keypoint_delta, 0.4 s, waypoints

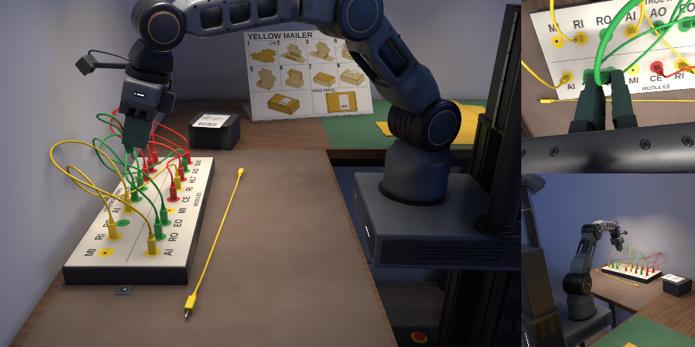R -207 248 728, -28 96 -1, -5 0 100, 11. Base. Camera 442, 0 40 92, 100 0 0

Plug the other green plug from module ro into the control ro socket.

R500607489453482513456482492 B500500500
